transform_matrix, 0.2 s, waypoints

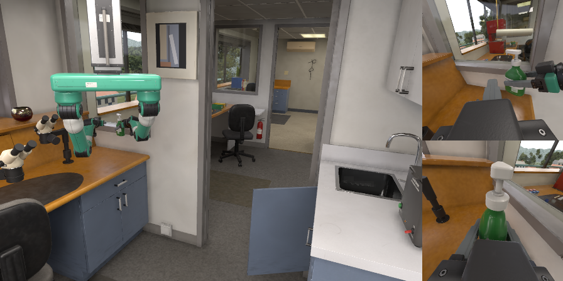R 647 -41 1021, 81 41 -41, 45 -89 0, 49. L 574 61 1087, 92 -35 -20, -35 -94 0, 0. Base. Camera -1592 -18 1559, 91 -32 -28, -32 -95 3
right matrix: 0.368 0.449 0.814 0.647 0.185 -0.894 0.409 -0.041 0.911 0.001 -0.412 1.021; gripper: 0.049
left matrix: 0.185 -0.354 0.917 0.574 -0.074 -0.935 -0.346 0.061 0.980 -0.003 -0.199 1.087; gripper: 0.000
base: 0.000 0.000 0.000

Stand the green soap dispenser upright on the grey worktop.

right matrix: 0.363 0.464 0.808 0.647 0.193 -0.886 0.422 -0.042 0.911 0.003 -0.411 1.020; gripper: 0.039
left matrix: 0.185 -0.342 0.921 0.574 -0.069 -0.940 -0.335 0.061 0.980 -0.002 -0.198 1.087
base: -0.016 -0.027 -0.120
